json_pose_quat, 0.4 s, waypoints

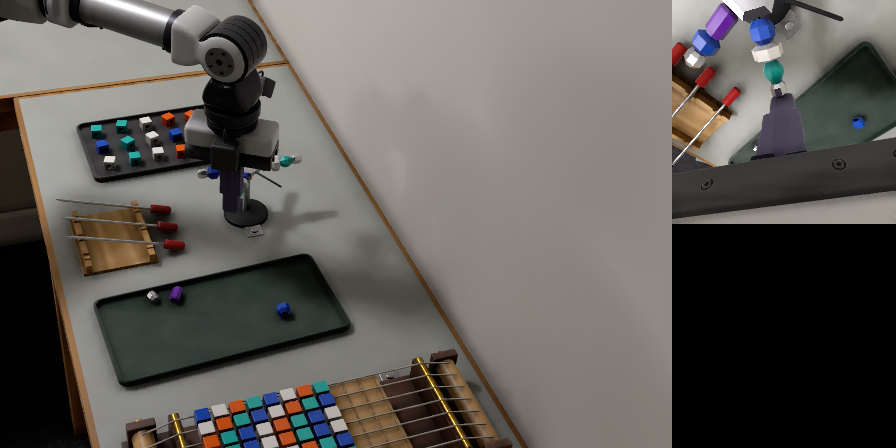R 742 -21 93, -1 -3 -100, 76 -65 1, 0. Base. Camera 281 -969 930, 43 64 -64, 86 -50 7
{"arm": {"position": [0.742, -0.021, 0.093], "rotation": [0.009, 0.908, 0.418, -0.012], "gripper": 0.000}, "base": [0.000, 0.000, 0.000]}

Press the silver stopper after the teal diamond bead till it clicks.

{"arm": {"position": [0.740, -0.023, 0.093], "rotation": [0.003, 0.906, 0.424, 0.000], "gripper": 0.018}, "base": [0.001, 0.001, 0.003]}
